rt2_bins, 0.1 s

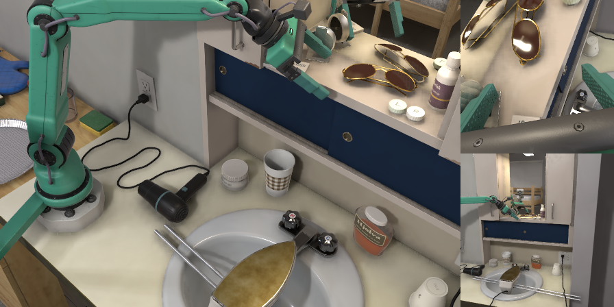R 564 178 450, 74 23 -63, 22 -97 -11, 110. Camera 712 -663 1022, -27 67 -69, 93 37 0

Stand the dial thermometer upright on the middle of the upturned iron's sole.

0 128 129 127 128 127 129 0
